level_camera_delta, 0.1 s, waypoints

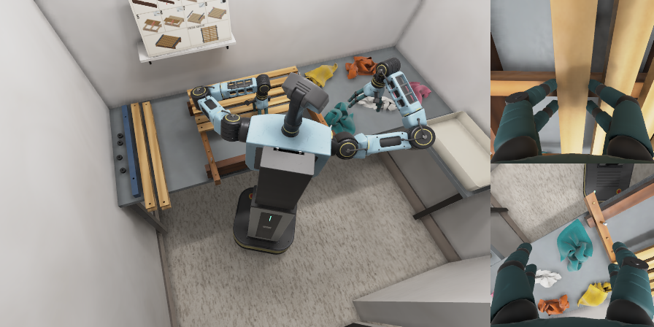R 586 930 823, 0 100 0, -98 0 18, 112, tips 19 -66 131, 19 66 131, -19 66 131, -19 -66 131. L 100 1116 913, -1 100 -1, -31 1 95, 38, tips 18 28 130, 19 -27 131, -19 -27 131, -19 28 131. Base. Camera 1245, 2 88 47, 100 -2 0

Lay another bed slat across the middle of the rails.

R500500500499500500500i500500500 L500506500500499500485t500480494i500533486m500534486r500467486
